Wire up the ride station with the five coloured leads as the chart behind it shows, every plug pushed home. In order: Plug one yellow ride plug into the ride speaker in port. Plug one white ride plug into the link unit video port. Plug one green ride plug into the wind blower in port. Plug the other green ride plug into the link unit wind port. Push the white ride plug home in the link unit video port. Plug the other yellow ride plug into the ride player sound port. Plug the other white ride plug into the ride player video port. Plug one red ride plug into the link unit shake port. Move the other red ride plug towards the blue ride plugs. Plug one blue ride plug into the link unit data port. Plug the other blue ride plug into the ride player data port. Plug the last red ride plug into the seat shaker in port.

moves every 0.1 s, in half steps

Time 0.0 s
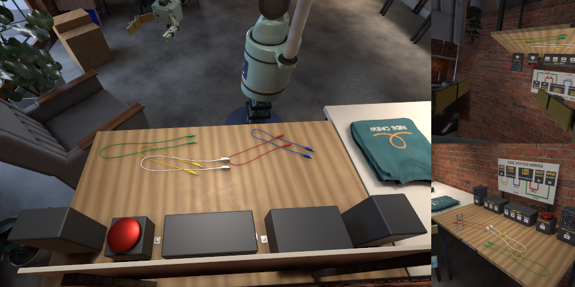C555 R419616480462511408592500461176e449488558

hold
B500500503
B500500512
B500500525
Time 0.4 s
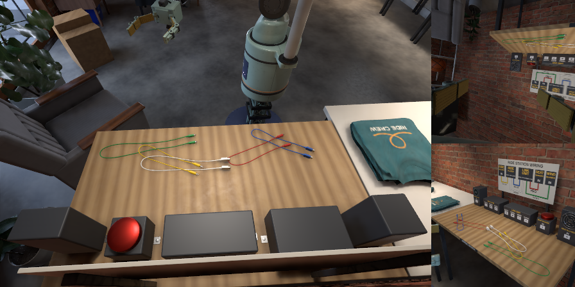C555 R420616477464511407593500464176e449488557

B500500538
B500500549
B500500558
B500500567
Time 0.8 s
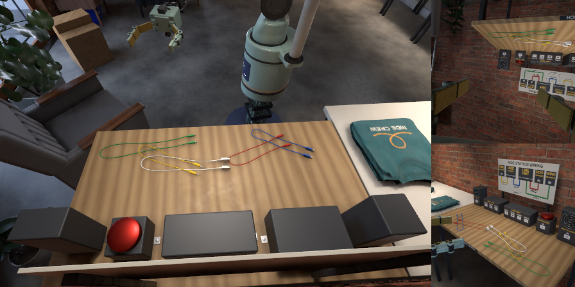C555 R428616454478511403598500478176e445488540

B500500573
B500500578
B500500580
B500500580
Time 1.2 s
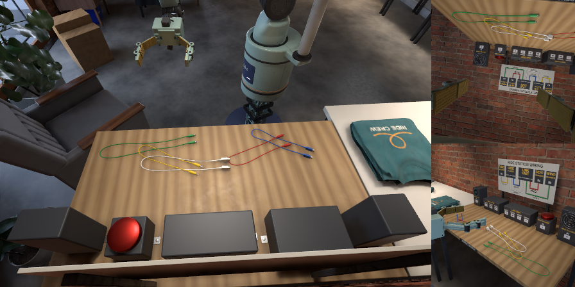C555 R448616423501511401600500501176e445488511

B500500578
B500500574
B500500568
B500500560
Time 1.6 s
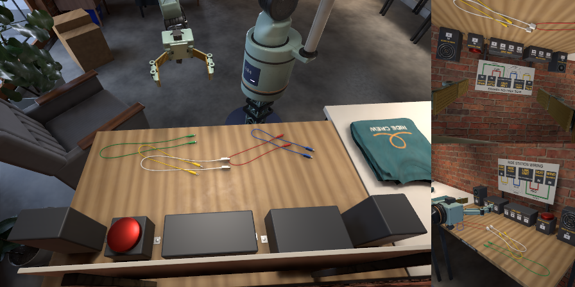C555 R472616399521511403598500521176e451488483

B500500550
B500500540
B500500528
B500500515
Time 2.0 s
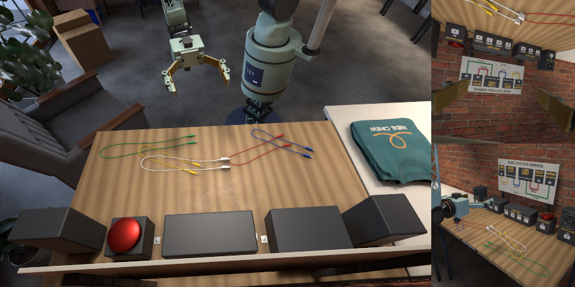C555 R486616389531511406595500531176e457488469

hold
hold
hold
hold
hold
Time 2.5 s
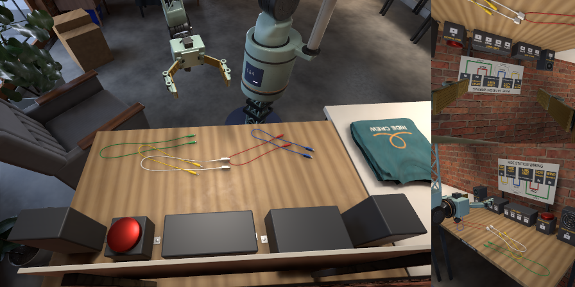C555 R486616389532511406595500532176e457488468

R503500494501494504460
R505502487503488511460
R510504476507476524460
R512510469511468534460
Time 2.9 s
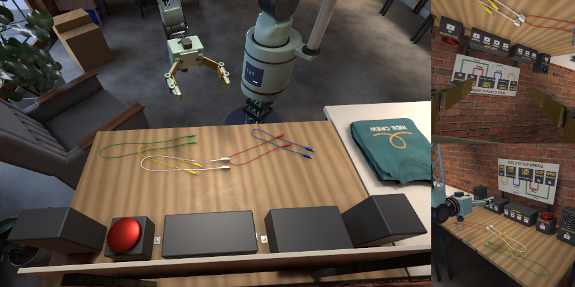C555 R487616387539516409591507540153e461485466

R509514469513462540460
R505518473516464543460
R498522477519466546460
R493526481522470549460
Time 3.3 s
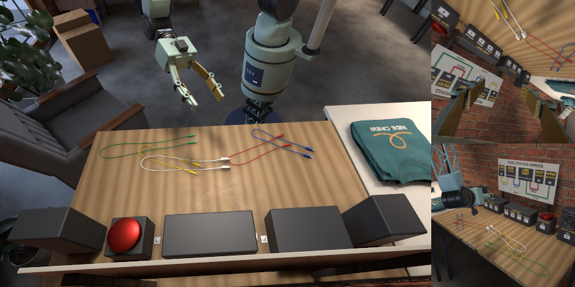C555 R488620381554538425571527565095e473476463

R483530485522472549460
R478530491522474551460
R470532495523478553460
R466532499523480553470
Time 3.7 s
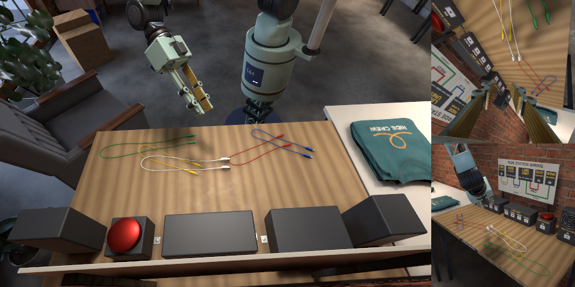C555 R484627379550566444544537582038e487467460

R460532502524480554500
R456536506523482556500
R453534509521482557500
R452534516521482557500
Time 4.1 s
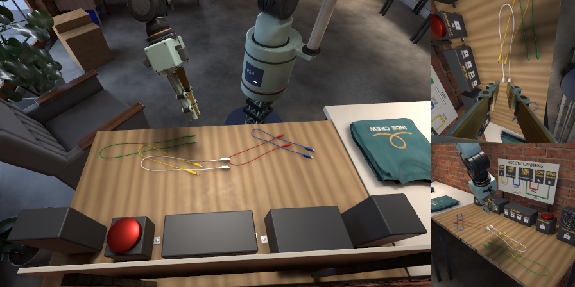C555 R474634380528587460517536592022e499462457

R452532516519482557500
R452530519516480557500
R456530515514476555500
R463528511510474551500
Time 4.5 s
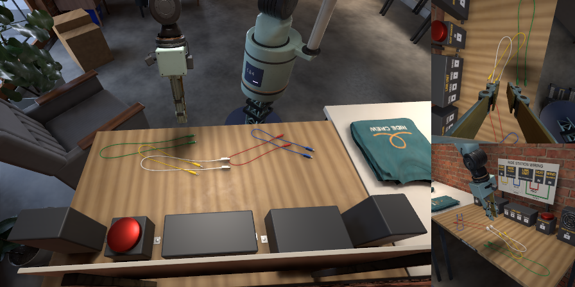C555 R463640382498596472489528595022e508459453

R476520504506480538500
R489514503504486524500
R494510500501490516500
R497510503501492513500
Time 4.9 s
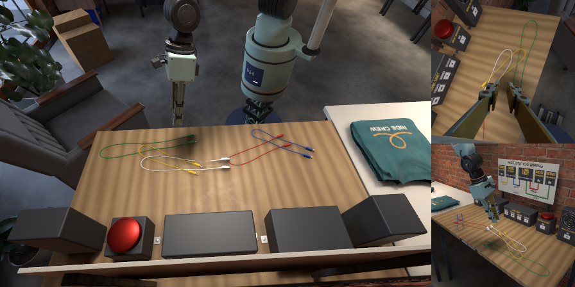C555 R460642381482594472472522593022e511460450

R496508501500492511500
R494508497501490510500
R493510501501490510500
R493508498500490511500
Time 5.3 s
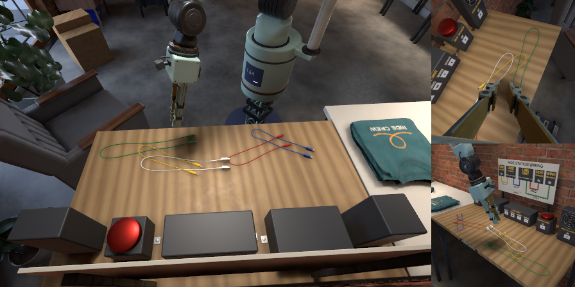C555 R458644381477593471464519591022e512460448

R496506493498486513500
R498508483497480514500
R499508476494476514500
R501508475494474514500
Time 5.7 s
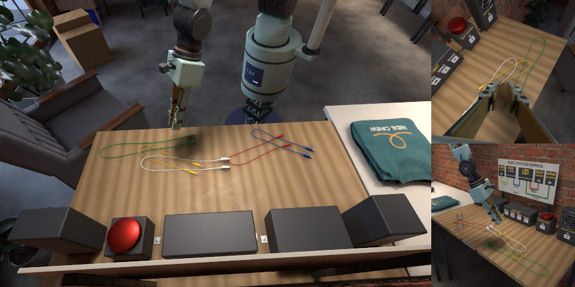C555 R458645378473590466450517585022e511462446

R505506468493468515500
R511506454491460517500
R520506442488452517500
R527506438486448514500
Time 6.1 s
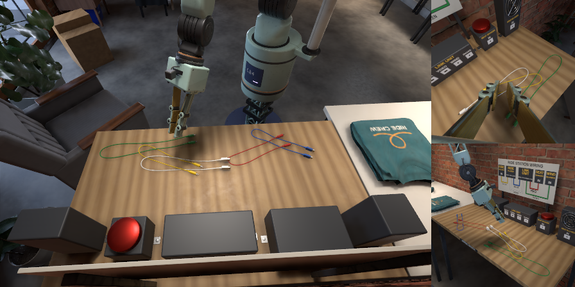C555 R460646369473584453427514567022e509465442

R532504438484446510500
R535502444484444507500
R534500451486444505500
R531500460489442505500
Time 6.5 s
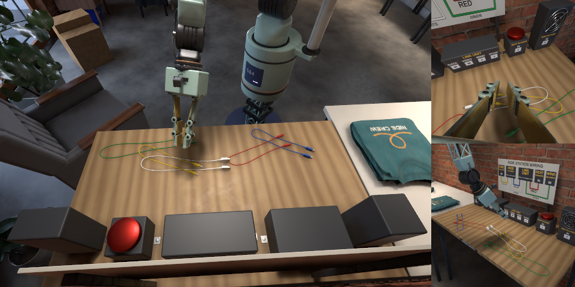C555 R467647357489578439406512532022e502470439

R523502469489440505500
R515502483491440505500
R504502496493442507500
R491504508496444510500
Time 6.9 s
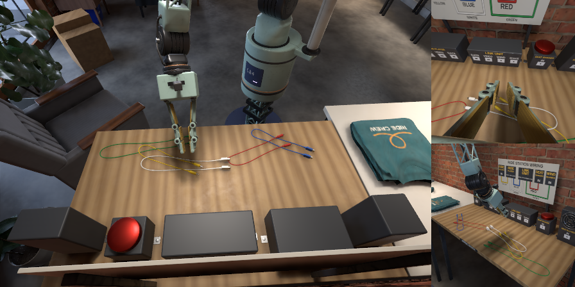C555 R471647352511575435401507490022e493474440

R478506518498448510500
R476506521500460508500
R481506515501476507500
R490502507
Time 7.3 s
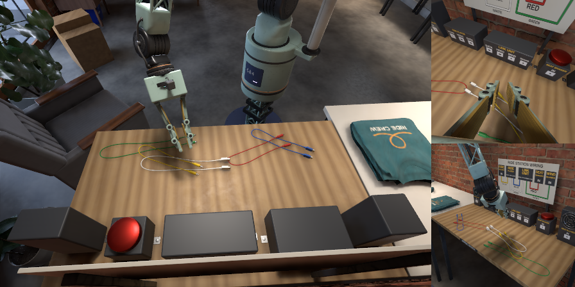C555 R467648356525576440407500462022e485478442

hold
R499500499500500500500
hold
R500500500
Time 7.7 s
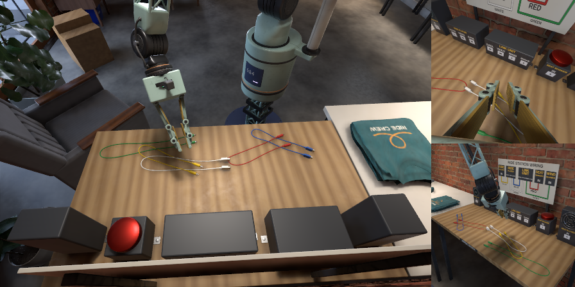C555 R467648356525577441408500461022e485478442

R500502500500498500500
R500510497500490500500
R499522493500480500500
R497540489500464500500
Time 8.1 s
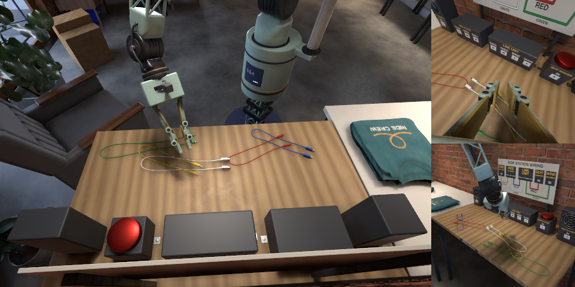C555 R467651355531577444412500452022e483481441

R499556487500450500500
R499566484500442500500
R499566484500440500500
R499562484500442500500
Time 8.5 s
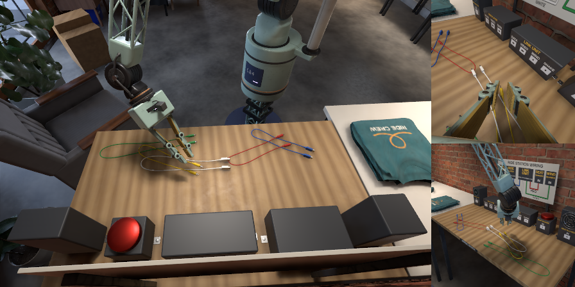C555 R466664352551577462440500420022e472498430

R499558487500446500500
R500544492499460501500
R500530494499476501500
R500512497499490501500
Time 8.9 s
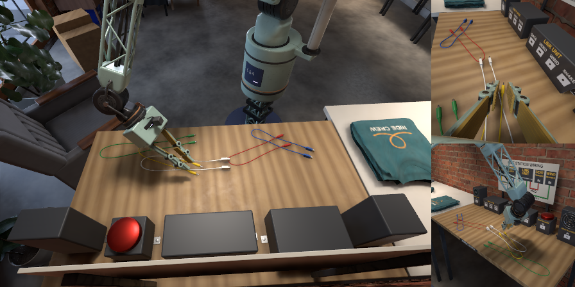C555 R466673351560577477463501407022e467514421

hold
hold
hold
R513506493500502500497
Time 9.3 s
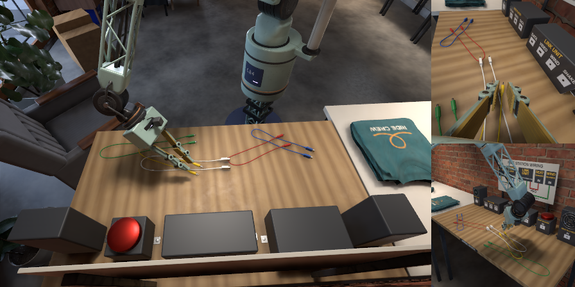C555 R466673350559577477463500407022e467514420

R529514486
R540528481
R539538482
R523540489
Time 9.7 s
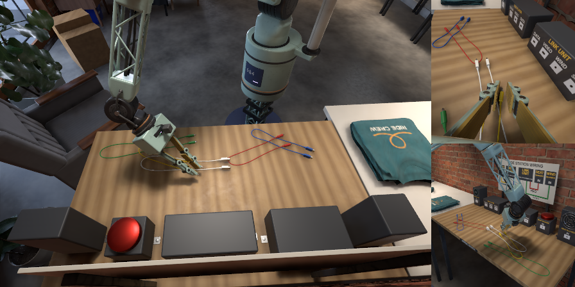C555 R474679347559577477463500407019e470516416

R506536497
R487522504
R479510509499500501500
R474504511
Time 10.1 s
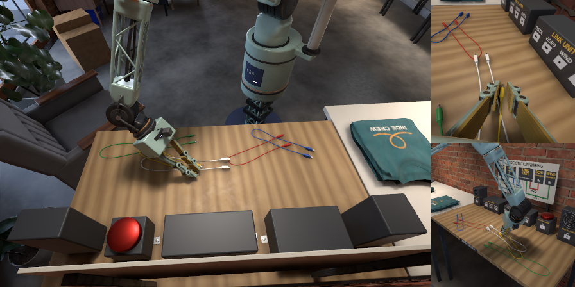C555 R471683348559577476463500407019e468520415

R476504509
R481506507
R486506505
hold
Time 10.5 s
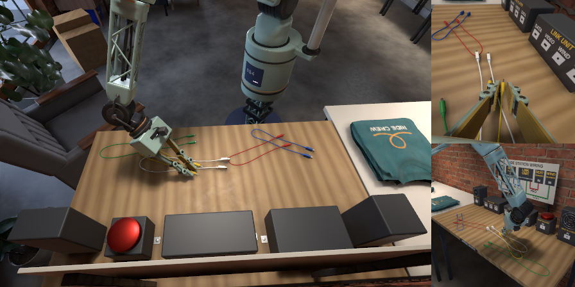C555 R468684349560577476463500407019e466521416

R496504501501500501481
hold
hold
hold
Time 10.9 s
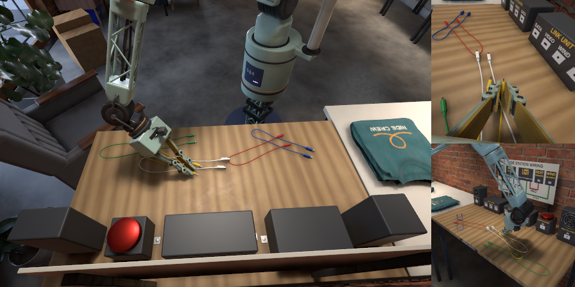C555 R468684349559577477463501407010e465522416

hold
R500504500499500501500
hold
hold
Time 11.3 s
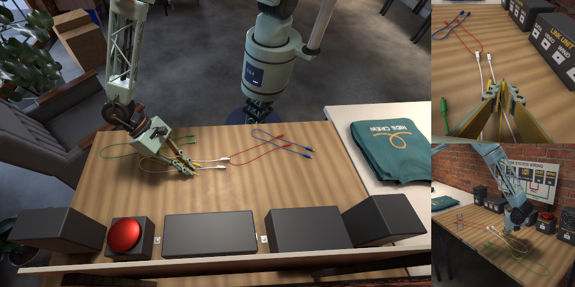C555 R468684349559577476463500407010e465521416

R501492499
R507478499
R524456496500506500500
R543438492500512500500
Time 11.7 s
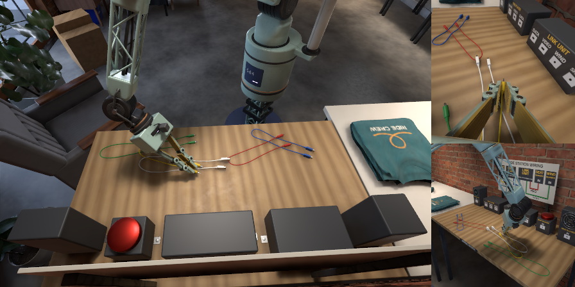C555 R471678349558577474460500409010e468517418

R563430487500516500500
R577434485500520500500
R592454481501522499500
R602470482500522497500
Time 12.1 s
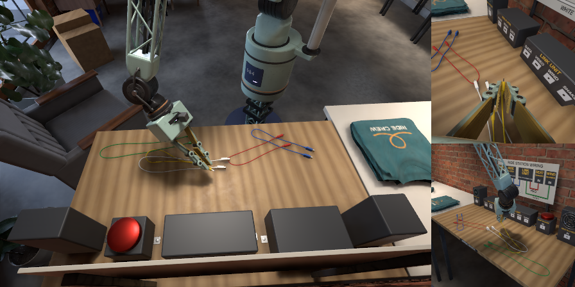C555 R488666345552578466446499416010e481500420

R611486480500522497500
R615492481500522497500
R618496478500522497500
R616498480500522497500
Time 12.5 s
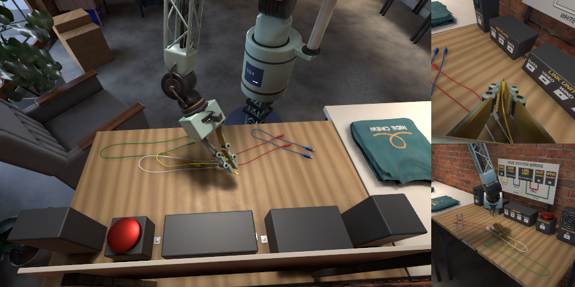C555 R512664341547577457433500426010e497491416

R616496480500522497500
R619498480499522499500
R616498480500522500500
R616498480500522500500
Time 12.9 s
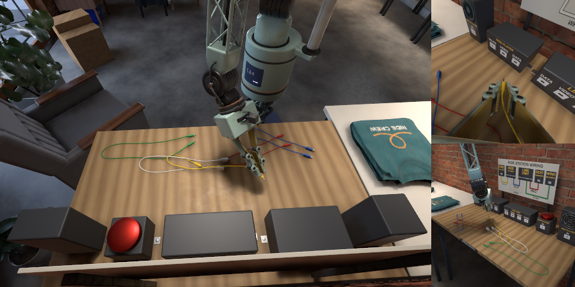C555 R537664337538578450421500439010e516486411

R616496480499522499500
R616496480499522499500
R615498481499522499500
R612498481500522497500
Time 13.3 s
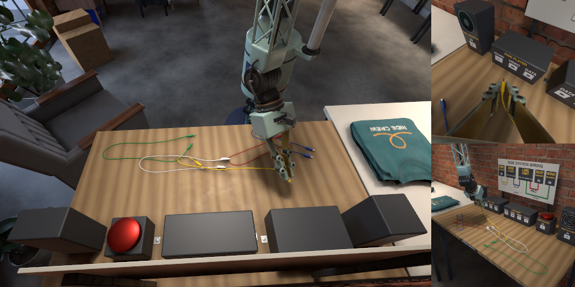C555 R561663334530577444412500453010e539483405

R609498481499522499500
R606498481500520500500
R606496481500520500500
R606496481500520500500
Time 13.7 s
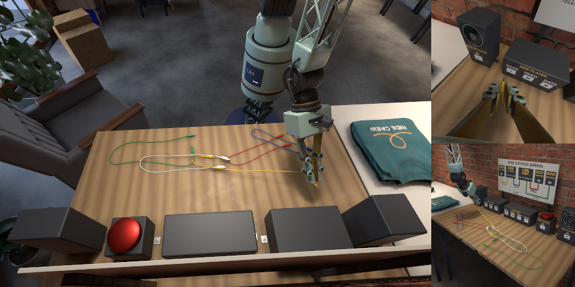C555 R584663330521578441406500467010e563481403

R606496481497522500500
R606496481497522500500
R605498482500522500500
R602504480500520500500
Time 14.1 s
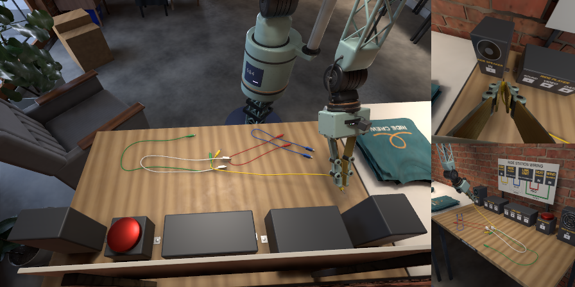C555 R606662326511578438402500482010e588482404

R592518478500520500500
R570536477499518499500
R546546478497512500500
R523540484497506500500
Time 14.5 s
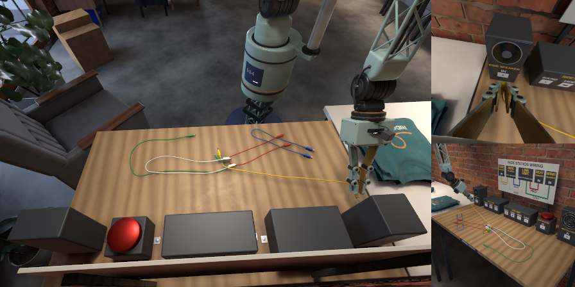C555 R620670321504577437400499493010e607489402

R510528490499504499500
R503512497
hold
hold
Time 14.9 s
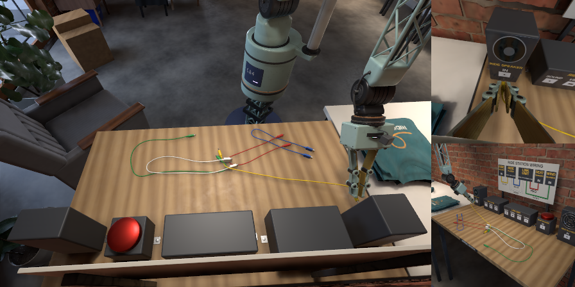C555 R620672321503577436400500495010e609492400

hold
hold
hold
R500500492
R502500482500502500500
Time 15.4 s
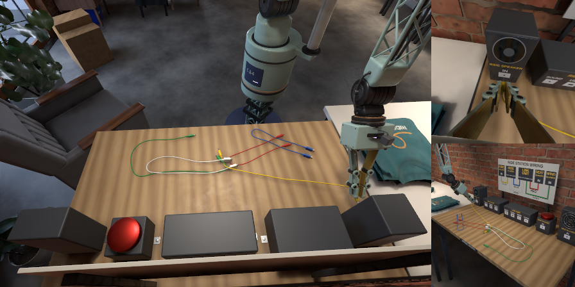C555 R620672320503577436400500495010e609492400

R502502476
R502500473
R501500472
R502498470497500500500
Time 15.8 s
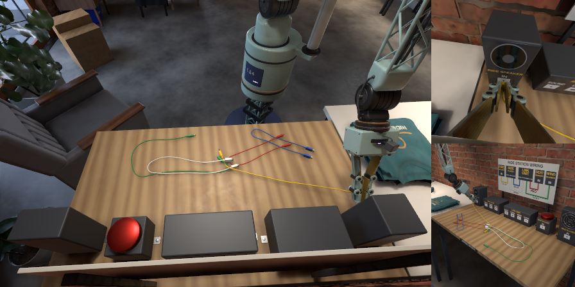C555 R621673315503578437400500496010e608493399

R501498472
R502498470
R502500473
hold
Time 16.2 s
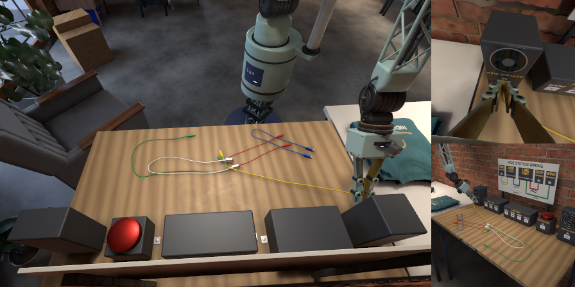C555 R621673313502579439400500496010e608493399

hold
hold
hold
hold
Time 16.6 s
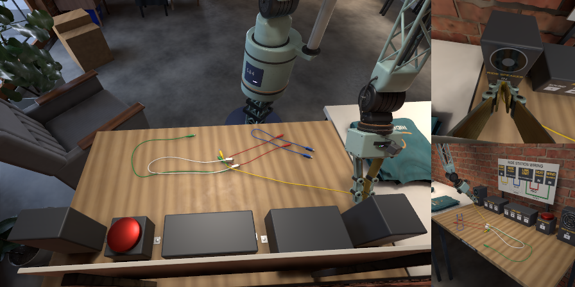C555 R621673313502579438400500496010e608493398

R500500480
R500500492
R500500500
R500500503
